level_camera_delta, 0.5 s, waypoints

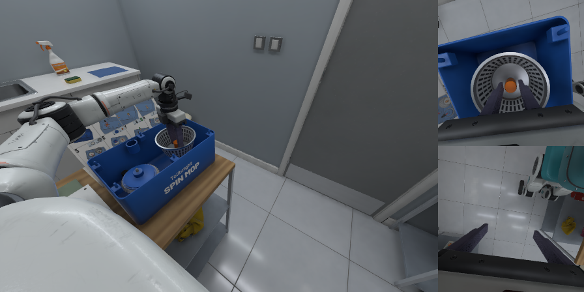R 378 245 -64, 0 100 0, -83 0 56, 128. L -184 442 543, 0 100 0, 74 0 -67, 42. Base. Head 34 40. Camera 566, 0 65 76, 100 0 0

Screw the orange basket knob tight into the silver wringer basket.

R500500500 L500500500500377499500 B500500500
